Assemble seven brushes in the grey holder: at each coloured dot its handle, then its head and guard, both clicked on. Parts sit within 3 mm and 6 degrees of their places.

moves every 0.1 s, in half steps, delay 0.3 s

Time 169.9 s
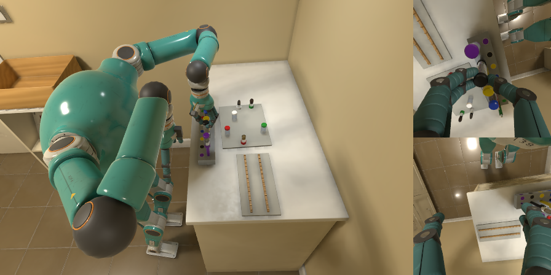C549 R465651361500600500510500600126t500425646i512574647m488574647e456596287 L488675421502600503407501538014t500516644i512486646m488484646e492625492

L497522501
L499520502502500501500
L498516504
L498502504
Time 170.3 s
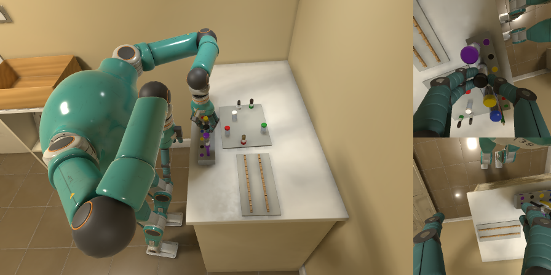C549 R465650361500600500510500600126t500425646i512574647m488574647e456596287 L488680421502600502407501538013t500516644i512486646m488484646e492628492

L498490504
L501490503
L500492500
Lt500482492i500513495m500515495
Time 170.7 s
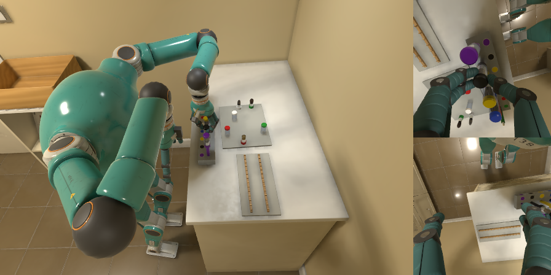C549 R465651361500600500510500600126t500425646i512574647m488574647e456596287 L488680421502600503407501538013t500515644i512486645m488484645e492628492

Lt500484494i500512496m500514496
hold
Lt500488495i500509496m500511496
L500502500t500496498i500503499m500504499
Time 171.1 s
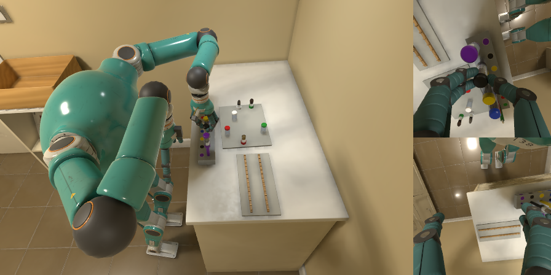C549 R465650361500600500510500600126t500425646i512574647m488574647e456596287 L488679421502600503407501538013t500516644i512486646m488484646e492627492

L500504500t500500499i500499500m500499500
Lt500501500i500498500m500498500
Lt500502500i500497500m500496500
Lt500503500i500496500m500496500
